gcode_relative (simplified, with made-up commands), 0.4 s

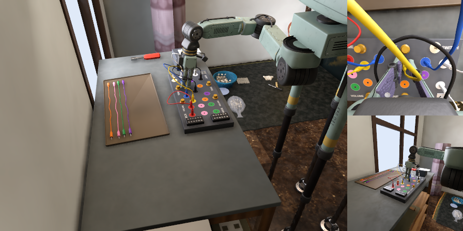R 584 -272 53, 15 1 -99, 0 -100 -1, 15. Base. Camera 782 781 728, -10 -77 -63, -98 17 -5

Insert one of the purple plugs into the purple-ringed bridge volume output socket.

G91 G1 X0.2 Y-0.2 Z76.1
